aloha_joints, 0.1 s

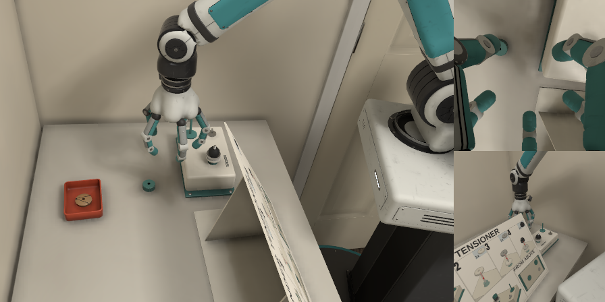R joints -4 30 103 0 48 -148, 593 40 917, -1 0 -100, -88 47 1, 88, tips 0 -58 147, 47 -15 147, 29 40 147, -29 40 147, -47 -15 147. Torso joints 660. Base. Camera 485 765 1550, -1 -75 -66, -99 -9 12
[-0.073, 0.522, 1.789, 0.002, 0.838, -2.578, 0.56, 0.000, -0.058, 0.147, 0.047, -0.015, 0.147, 0.029, 0.040, 0.147, -0.029, 0.040, 0.147, -0.047, -0.015, 0.147, 0.660, 0.000, 0.000, 0.000]

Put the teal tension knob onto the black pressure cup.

[-0.088, 0.580, 1.717, 0.000, 0.843, -2.505, 0.43, 0.000, -0.049, 0.147, 0.036, -0.011, 0.147, 0.022, 0.030, 0.147, -0.022, 0.030, 0.147, -0.036, -0.011, 0.147, 0.660, 0.000, 0.000, 0.000]
